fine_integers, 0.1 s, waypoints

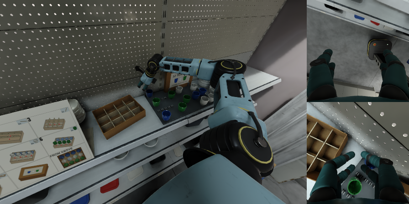R 588 -387 144, 48 7 -87, 39 -91 14, 12, tips 18 -14 131, 19 14 131, -19 15 131, -19 -15 131. L 342 440 124, 0 0 -100, 0 -100 0, 112, tips 19 66 131, 19 -66 131, -19 -66 131, -19 66 131. Base. Head -42 43. Camera 114 -55 544, 54 -49 -69, -67 -74 0
58766,-38730,14368,29303,6501,7785,1220,1848,-1398,13072,1857,1442,13094,-1857,1465,13107,-1857,-1458,13118,34166,44031,12438,31398,3,-22,11170,1857,6610,13104,1857,-6610,13103,-1857,-6609,13104,-1857,6614,13101,0,0,0,-7329,7561

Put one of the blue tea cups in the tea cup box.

60409,-42027,11543,28910,7154,8705,1268,1848,-1403,13070,1857,1495,13098,-1857,1513,13133,-1857,-1497,13123,34170,44037,12429,31409,3,-14,11170,1857,6611,13104,1857,-6609,13103,-1857,-6609,13104,-1857,6614,13101,28,65,6,-7295,7570
